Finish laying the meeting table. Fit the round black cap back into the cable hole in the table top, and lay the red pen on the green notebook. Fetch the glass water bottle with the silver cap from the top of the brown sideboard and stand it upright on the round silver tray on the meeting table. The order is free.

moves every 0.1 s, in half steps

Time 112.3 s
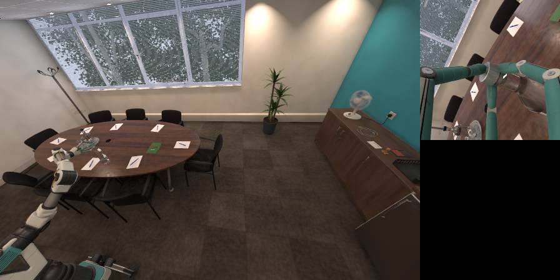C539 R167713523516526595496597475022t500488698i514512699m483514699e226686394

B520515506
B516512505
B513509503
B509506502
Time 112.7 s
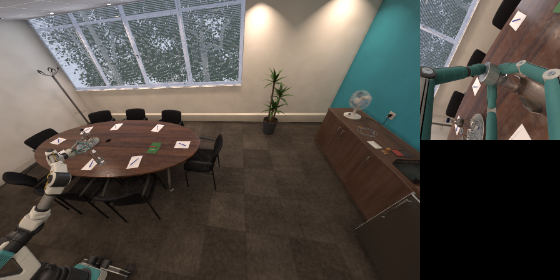C539 R157713519515526596496597475022t500488698i514512699m483514699e216686391

B506504501
hold
B501500500
B502499500
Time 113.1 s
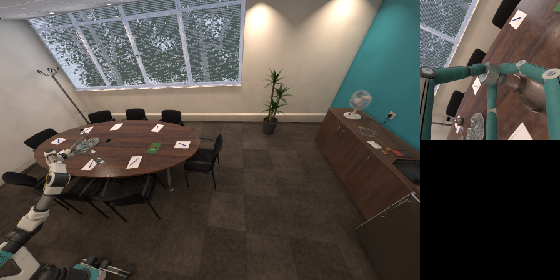C539 R155713519514526596496597474022t500488698i514512699m483514699e214686391

B504499500
B506499500
B507498500
B508498501
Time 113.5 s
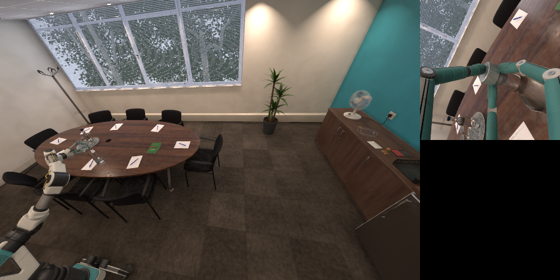C539 R153713520514526596496597475022t500488698i514512699m483514699e212686392

B509497501
B510497500
B511497500
B511497500
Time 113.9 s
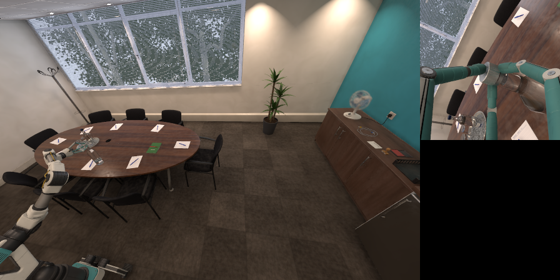C539 R149713522514526596496597474022t500488698i514512699m483514699e209686393

B510497500
B509497500
B509497500
B509497500
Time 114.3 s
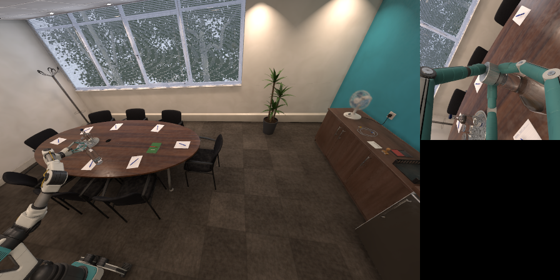C539 R145713524514526596496597475022t500488698i514512699m483514699e205686395

B507498500
B506499500
B504499500
hold
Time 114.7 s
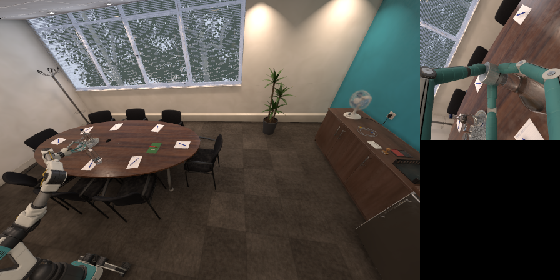C539 R143713525514526596496597475022t500488698i514512699m483514699e202686396

B501499501
hold
B503499500
B504499500
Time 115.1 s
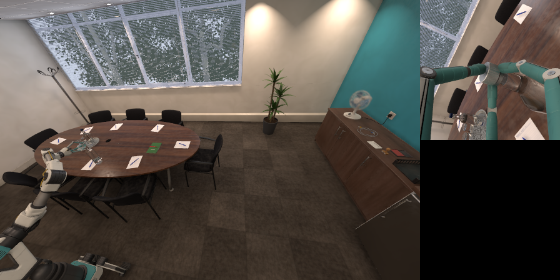C539 R142713525514526596496597475022t500488698i514512699m483514699e202686397

B506498500
B507498500
Rt501524491i449470465m550472469 B509498500
B509497500
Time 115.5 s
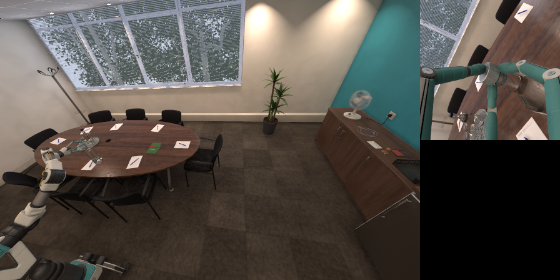C539 R140713526514526596496597474022t500488698i514512699m483514699e199686398

B510497500
B510497500
B511497500
B510497500
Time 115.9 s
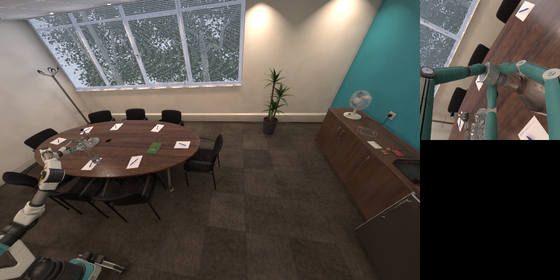C539 R135713529514526596496597474022t500488698i514512699m483514699e195686400

B510497500
B509497501
B508498501
B507498500
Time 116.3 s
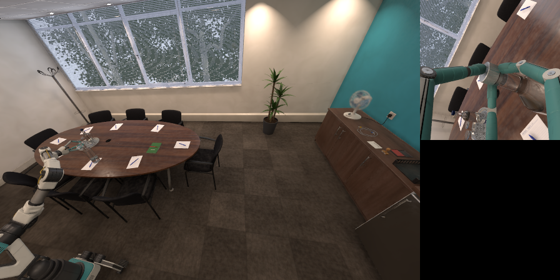C539 R132713530514526596496597474022t500488698i514512699m483514699e192686402

B506498500
B504499500
hold
B501500500
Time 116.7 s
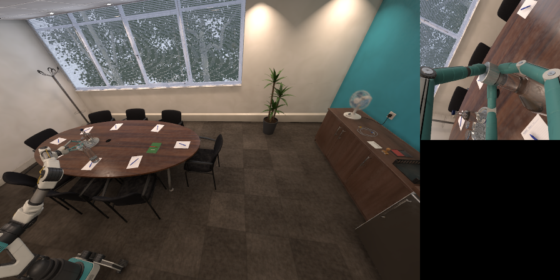C539 R130713531514526596496597474022t500488698i514512699m483514699e190686403

B505498500
B510497500
B516495500
B522493500
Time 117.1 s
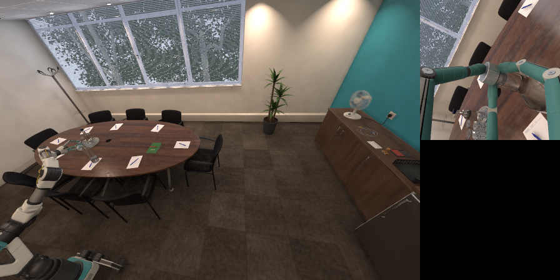C539 R126713533514526596496597474022t500488698i515511699m484515698e187686405

B529491501
B535490501
B540488501
B545487501
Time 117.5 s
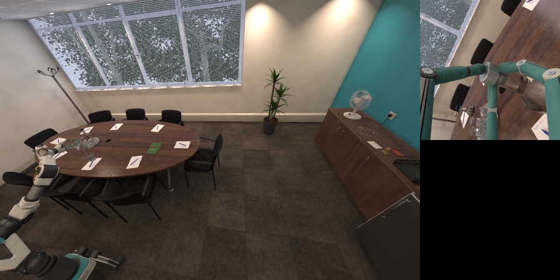C539 R112713540514526596496597474022t500487698i514512699m483514698e174686411

B550485501
B555484501
B559482501
B563481501
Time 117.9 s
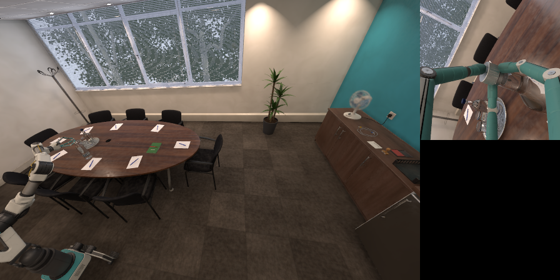C539 R090713550513526596496597474022t500487698i515511699m483514698e153686421

B566480501
B568480501
B571480501
B573479502
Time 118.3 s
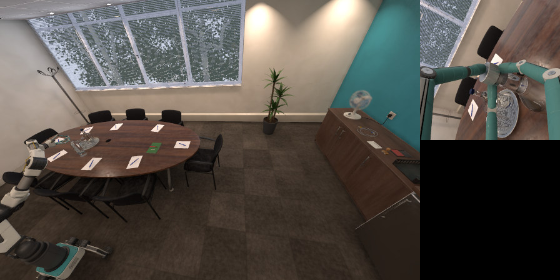C539 R063713563513526596496597474022t500487698i514512699m483514698e127686434

B574478502
B575477502
Rt501524491i448471466m549472470 B575477501
B575478501
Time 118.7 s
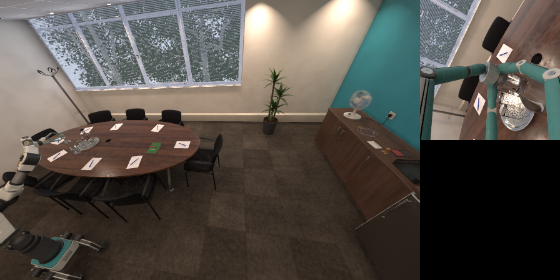C539 R033713577513526596497597474022t500487698i514512699m483514698e098686449

B574478501
B573479502
B571479502
B569480501
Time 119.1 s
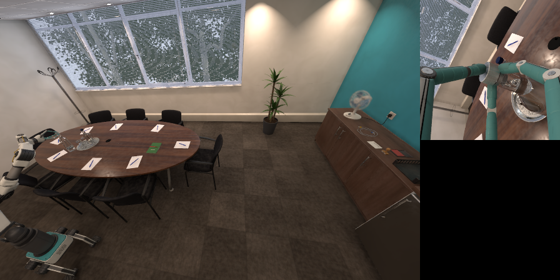C539 R008714589512526596497597474022t500488698i514512699m483514698e070686462

B567480501
B563481501
B559482501
B555484501
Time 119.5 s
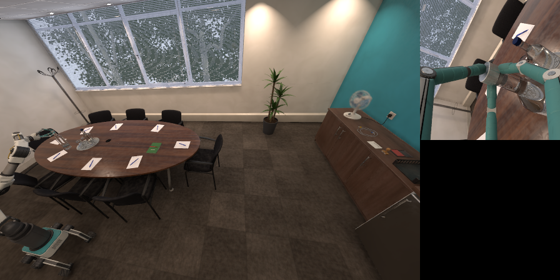C539 R000713602512526596497597474022t500488698i514512699m482513698e045686474

B551485501
B546487501
B540488501
B535490501
